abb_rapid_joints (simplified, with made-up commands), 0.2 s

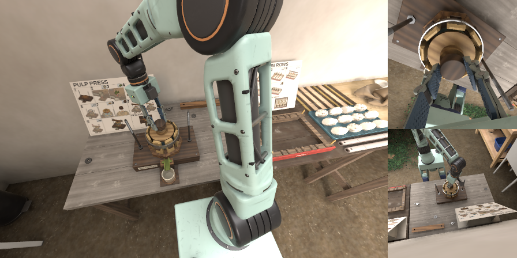R joints -10 23 24 97 -12 74 -7, 415 194 225, -15 -15 -98, 71 -71 0, 46. Torso joints 338. Base. Camera -5 121 669, 62 -12 -78, -19 -98 0
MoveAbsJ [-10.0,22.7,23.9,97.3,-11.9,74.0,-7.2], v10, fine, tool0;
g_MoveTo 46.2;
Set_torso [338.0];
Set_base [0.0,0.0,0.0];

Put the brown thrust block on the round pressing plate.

MoveAbsJ [-10.2,23.0,23.8,98.0,-12.2,72.7,-6.9], v40, fine, tool0;
g_MoveTo 36.5;
Set_base [-0.1,-0.1,0.0];
